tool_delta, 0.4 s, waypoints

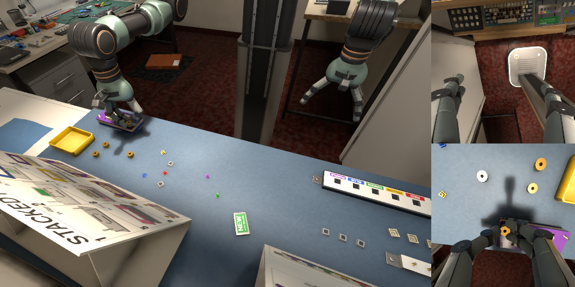R -269 422 472, 0 100 0, -99 0 17, 6, tips 0 -12 144, 12 12 146, -12 11 146. L 321 409 500, 0 100 1, -87 -1 49, 126, tips 0 75 145, 12 -74 147, -12 -74 147. Base. Camera 471, -2 75 67, 100 3 0

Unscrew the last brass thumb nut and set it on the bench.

R497501500500500394494t500512494i500489496m500491496 L500500500 B500500500
